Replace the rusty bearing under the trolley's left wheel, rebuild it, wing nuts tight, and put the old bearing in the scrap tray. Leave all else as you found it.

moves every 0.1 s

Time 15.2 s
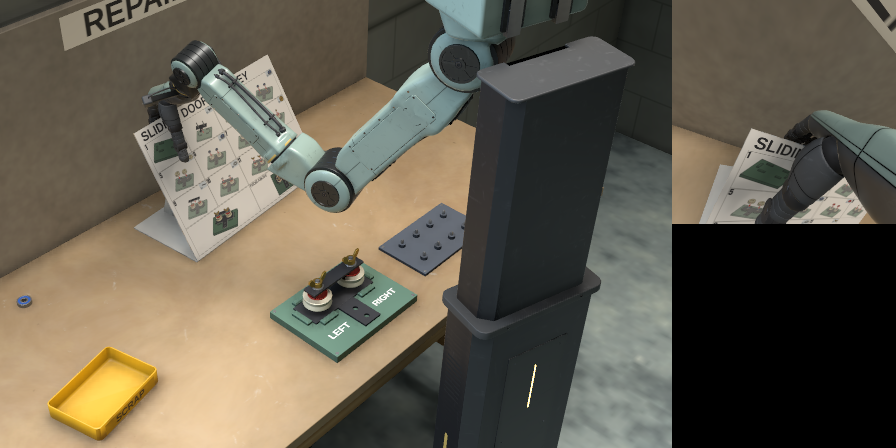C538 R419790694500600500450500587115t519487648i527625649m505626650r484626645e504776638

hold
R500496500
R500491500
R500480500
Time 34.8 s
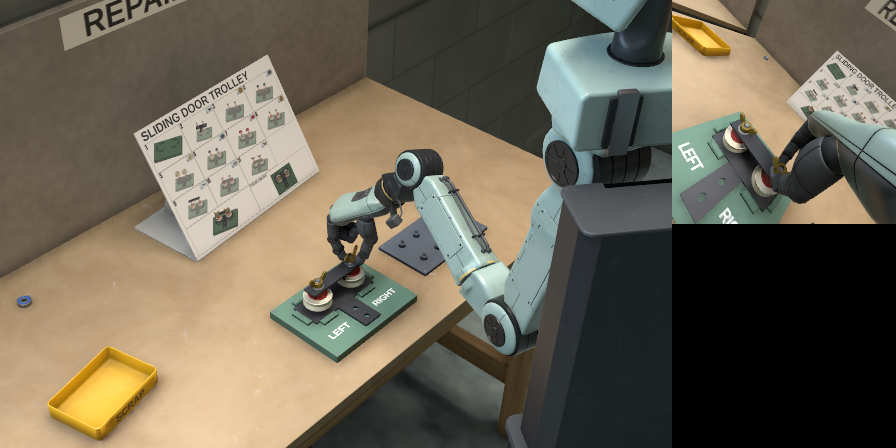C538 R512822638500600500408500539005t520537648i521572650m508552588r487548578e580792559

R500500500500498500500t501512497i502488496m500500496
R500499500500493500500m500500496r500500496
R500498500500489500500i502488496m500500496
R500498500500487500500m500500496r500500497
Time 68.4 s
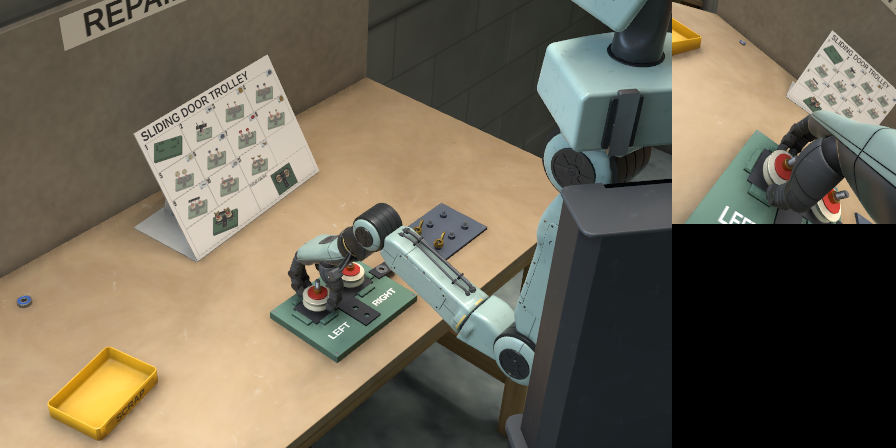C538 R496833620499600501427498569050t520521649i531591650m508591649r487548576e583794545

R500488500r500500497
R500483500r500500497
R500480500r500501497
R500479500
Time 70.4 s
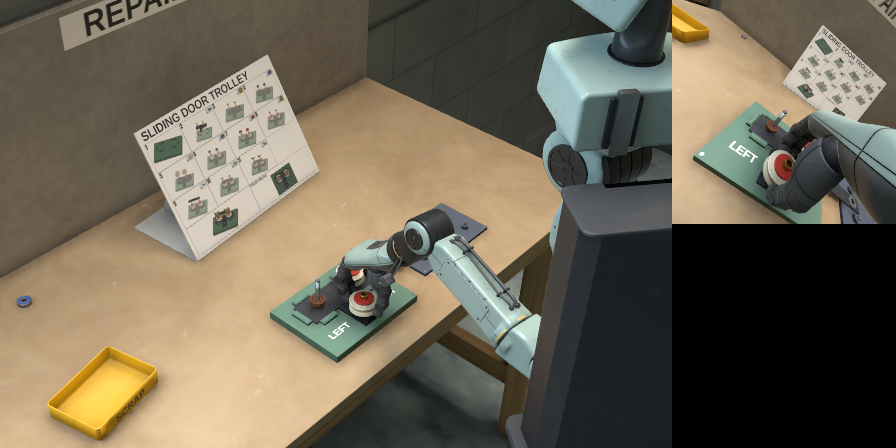C538 R518833615499600501427499568050t520521649i531590650m508591649r487551567e596795532

R500509500
hold
hold
hold
Rt500510499i500495500m500495500r500501500
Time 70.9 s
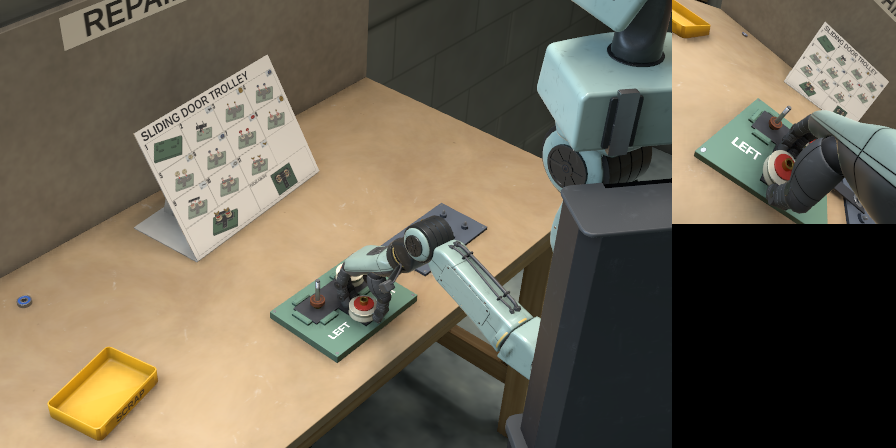C538 R518836616499600501427498568050t520521649i531590650m508591649r487551567e596795531

R500499500t500503500i500498500m500498500
Rt500499500i500501500m500500499r500499500
Rm500501500r500499500
Ri500501500m500501500
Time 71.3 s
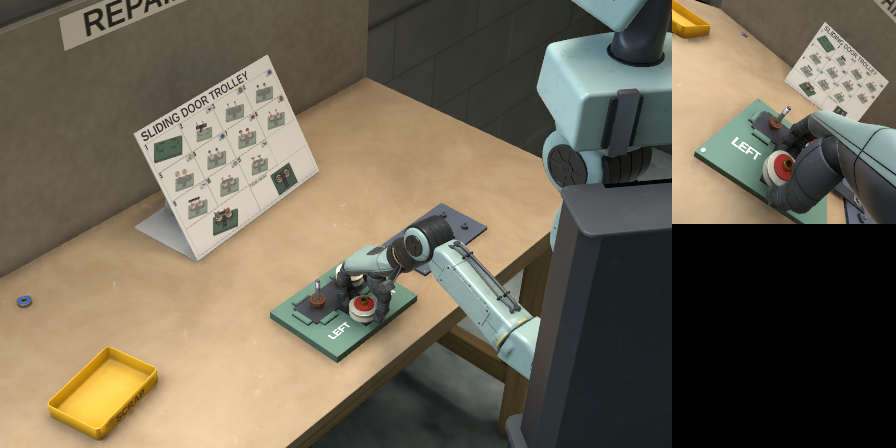C538 R518836616499600501427498569053t519519649i531591650m508592649r487550567e596795531

Rt500499500i500501500m500501500
Rt500497500i500503500m500503500
Rt500494500i500506500m500506500r500499504
Rt500495500m500505500r500499506
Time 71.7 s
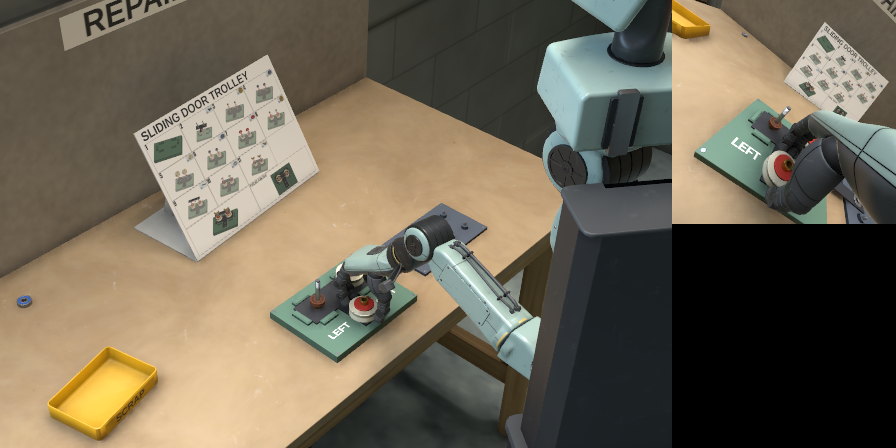C538 R518836616499600501427498569059t519516649i531595650m508595650r487550568e596795531

R500499500t500498500r500498507
R500494500r500499507
R500489500r500500506
R500487500r500500504
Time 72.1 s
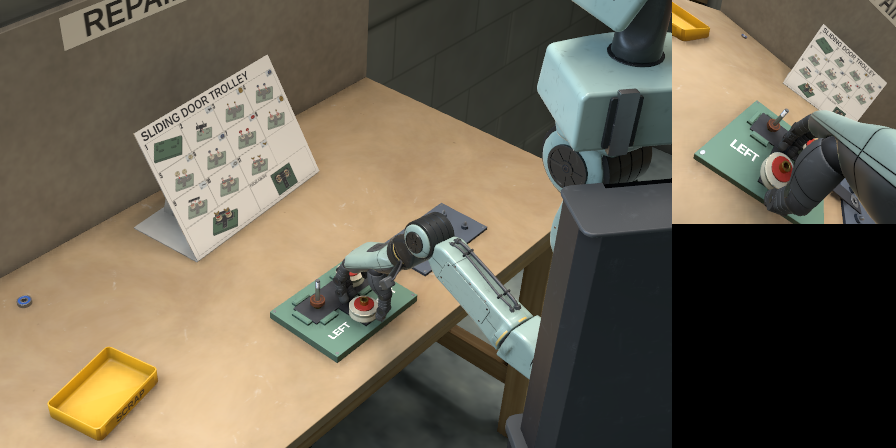C538 R518833616499600501427498569064t519514649i531598650m508598650r487548577e596795531

R500487500
R500492500r500500501
hold
hold
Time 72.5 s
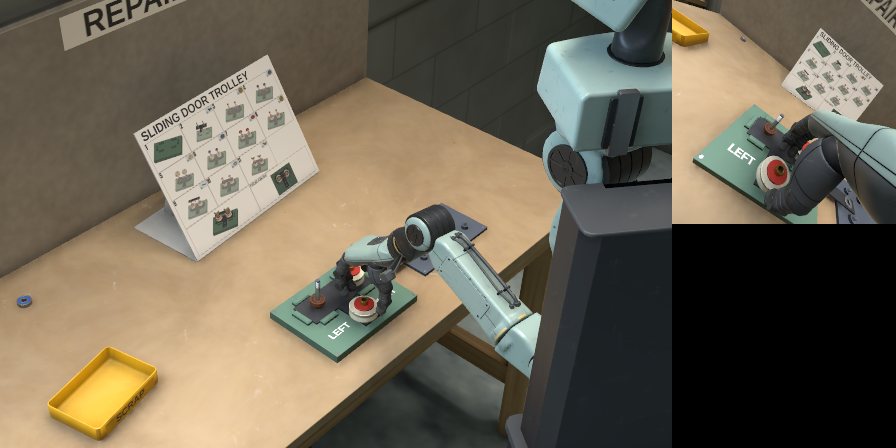C538 R518830615499600501427498569064t519514649i531598650m508598650r487548579e596795532

R500492500t500502500i500498500m500498500
R500484500t500505500i500495500m500495500
R498475501t500509500i500491500m500492500
R493470502t500510500i500495500
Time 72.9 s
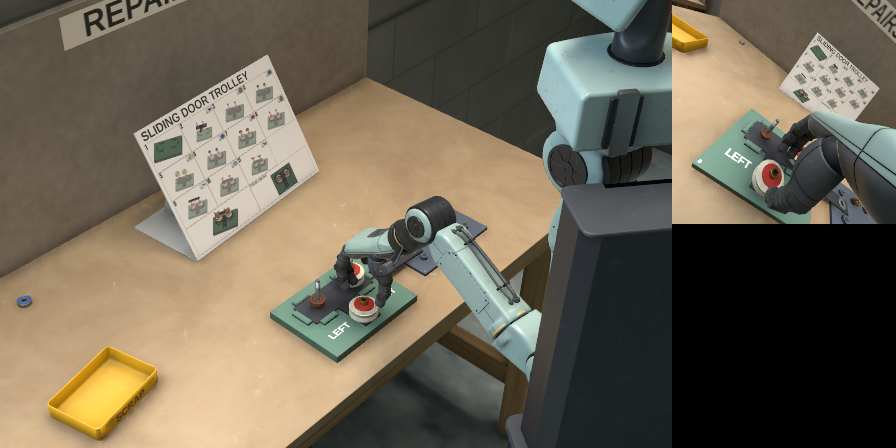C538 R518823616499600501427498569055t519519649i531593650m508593650r487549580e594795534

R475476505t500504500i500495500m500495500
R457489508t500503500i500496500m500496500
R451502510t500500499i499498500m500499500
R456512509t500505499i499497499m500498499r500500499
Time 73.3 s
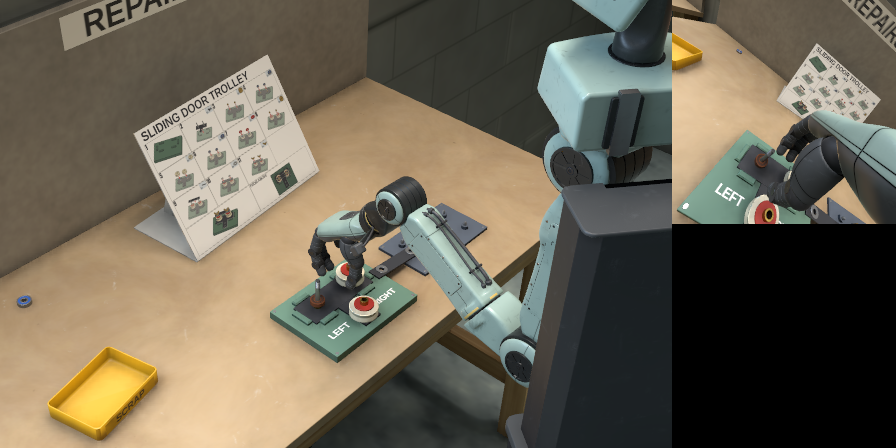C538 R503817619499600501427499569044t519524649i531587650m508588650r487549580e584794545

R474522505t500502500i500499500m500499500r500500501
R492530501t500502500i500498500r499500500
R501530500t500505500i500496500m500497500r500500498
R502526500t500500501i500499500m500500501r500499500
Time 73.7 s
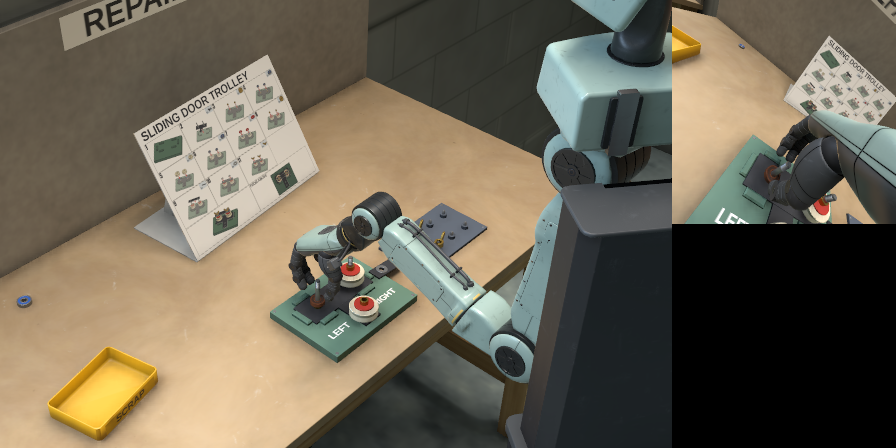C538 R496828620499600501427499568038t520528648i531585650m508586649r486549579e582794546

R501520500t500498500i500501500r500500501
R500513500t500497500m500501500
hold
hold
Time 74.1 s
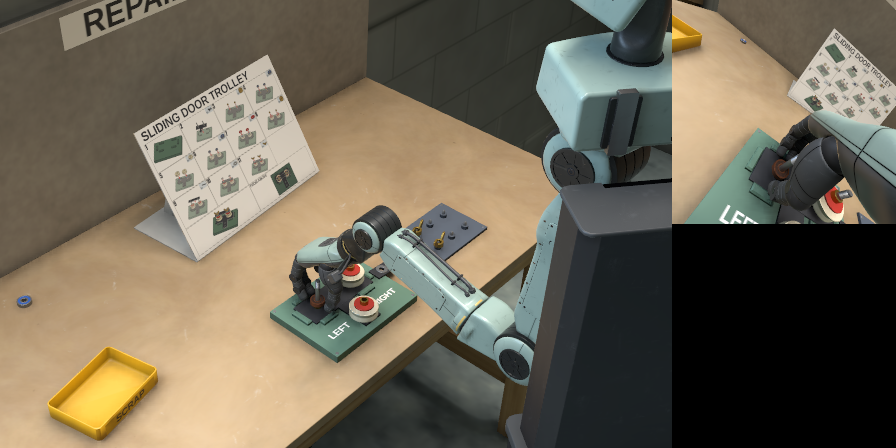C538 R496834620499600501427498568040t519526648i531586650m508586650r486548580e583794545

hold
hold
Rt500501500i500499500m500499500
Rt500505500i500495500m500496500
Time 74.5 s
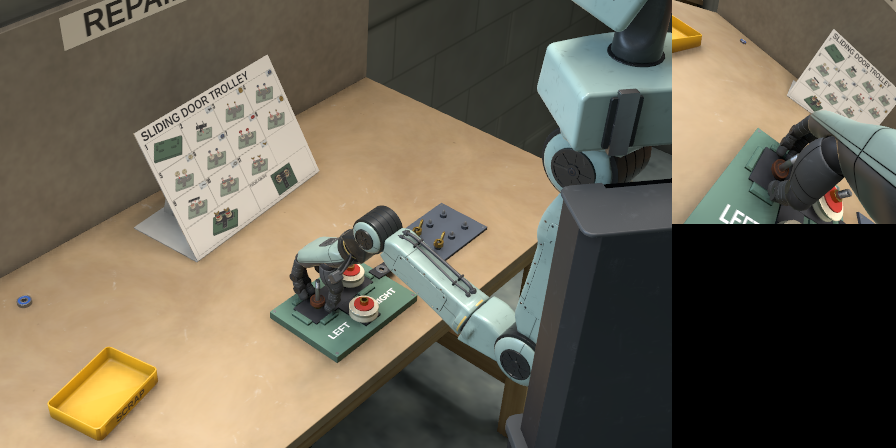C538 R496834620499600501427498569040t519527648i531586650m508586650r486548580e584794545

hold
Ri500495500m500496500
Rt500503500i500495500m500496500
Rt500503500i500495500m500496500
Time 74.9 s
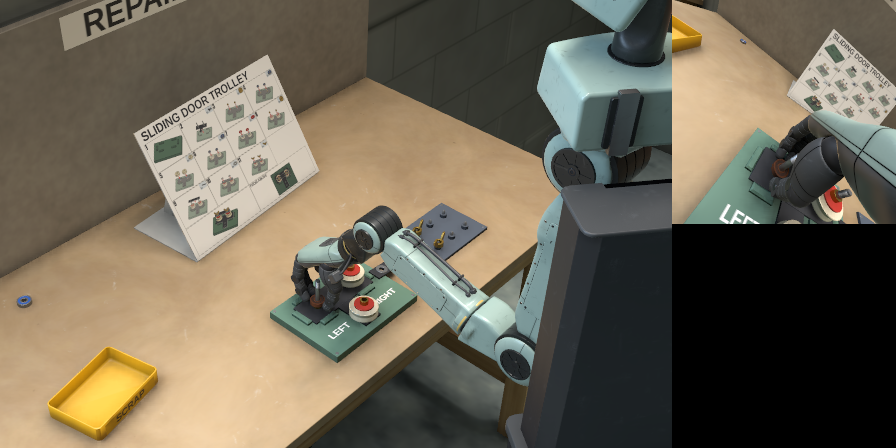C538 R496834620499600501427498569030t520531648i531580650m508582650r486548580e584794545

Rt500503500i500495500m500496500
Rt500503500i500499500m500495500
Rt500499500
Rt500501500i500498500m499500500
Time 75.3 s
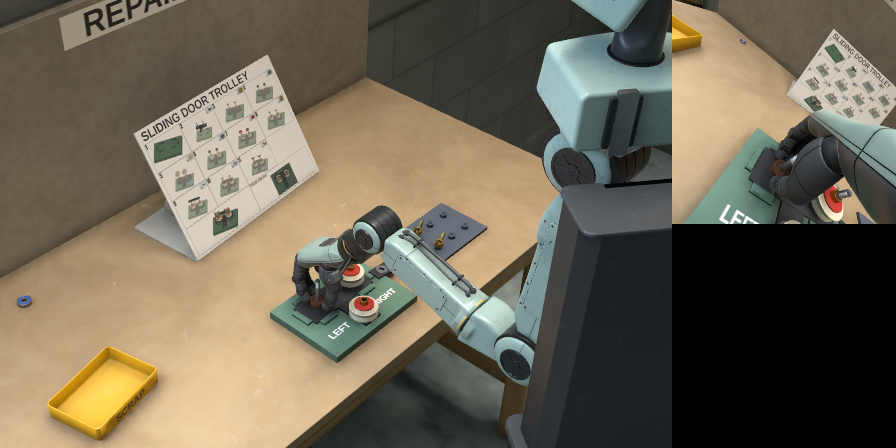C538 R496834620499600501427498569024t520533649i531577650m508577650r486548580e584794545

Rt500504499i500496499m500499499r500500499
Rt500508499i499495499m500498499r500500496
hold
R500495500i499495499m500497499r500500496
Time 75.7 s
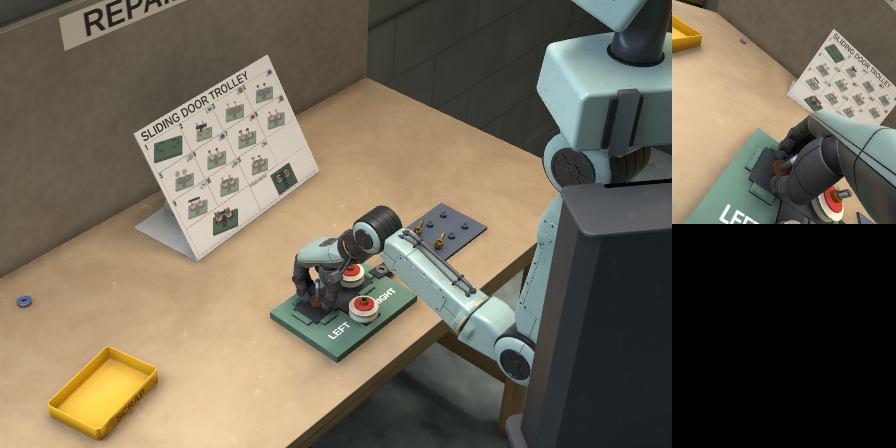C538 R496834620499600501427498569023t519534649i531576650m508577650r486549577e584794545

R500488500r500500497
R500479500r500500497
R500472500t501507498r500501497
R500469500r500501497
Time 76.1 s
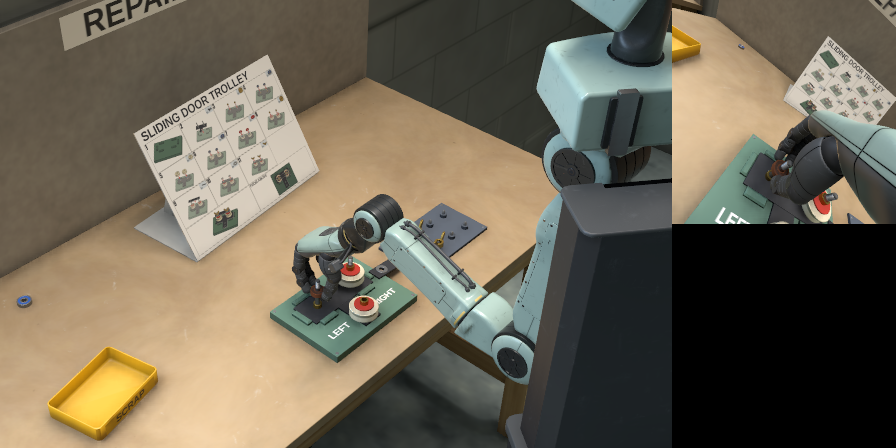C538 R496826620499600501427498569023t519534649i531576650m508577650r486549573e582794546

R500470500
R500477500t502508498m500496499r500501497
R500484500i499494498r500501497
R500492500t502509498
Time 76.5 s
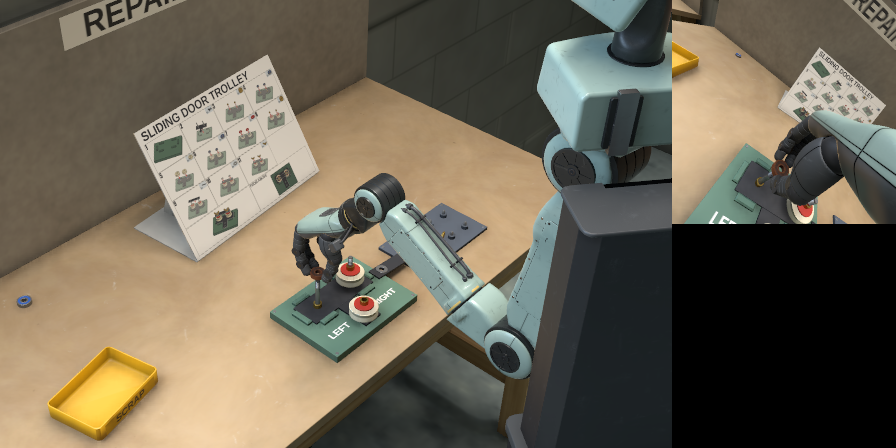C538 R496816620499600502427498569022t519534648i531576650m508576650r486550570e580794549

Rt501509498r500501498
hold
Rr500501499
hold
B502500504
